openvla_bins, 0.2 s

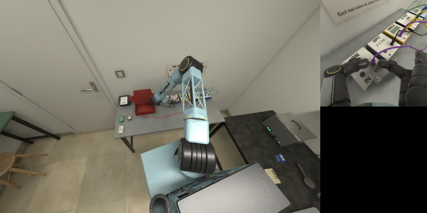R 91 -89 1254, 51 -13 85, 77 51 -39, 21, tips 0 -23 158, 30 115 165, 0 21 160, -30 118 163. Camera 1026, 0 -60 -80

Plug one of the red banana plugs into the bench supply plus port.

128 117 107 125 128 129 38 128 128 128 128 130 126 128 128 128 128 130 127
